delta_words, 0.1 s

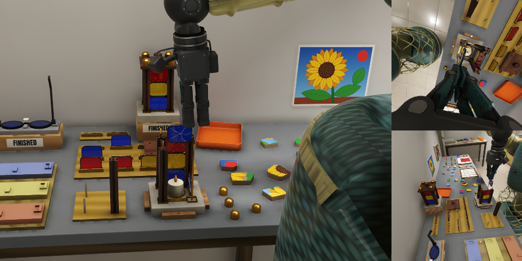R 14 413 1021, 10 99 1, -14 0 99, 3. Base. Camera 1426, 1 40 92, 100 -3 0

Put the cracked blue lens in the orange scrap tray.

R right 5 up 23 away 22 tipnear 1 cw 3 close 3 B500500500
